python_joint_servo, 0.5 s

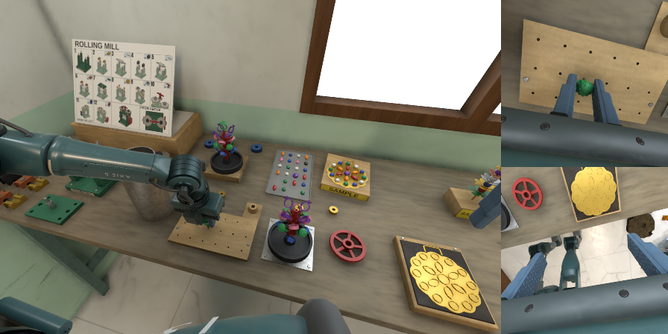R joints -26 123 35 117 -63 80 -138, 377 -299 286, 0 0 -100, 0 -100 0, 110. L joints 85 56 -111 117 -114 66 -110, 412 230 48, 17 0 -98, 3 -100 0, 22. Torso joints 460. Base. Head 16 41. Camera 110 23 545, 72 20 -66, 27 -96 0
right.servo_j([-0.462, 2.139, 0.603, 2.048, -1.091, 1.402, -2.409])
right.gripper.move(0.110)
left.servo_j([1.486, 0.971, -1.930, 2.048, -1.996, 1.152, -1.916])
left.gripper.move(0.022)
torso.move(0.460)
base.move(0.000, 0.000, 0.000)
head.move(0.276, 0.721)

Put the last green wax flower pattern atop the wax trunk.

right.servo_j([-0.469, 2.137, 0.598, 2.053, -1.100, 1.392, -2.406])
left.servo_j([1.608, 0.850, -1.843, 2.087, -1.844, 1.305, -1.836])
left.gripper.move(0.021)
torso.move(0.464)
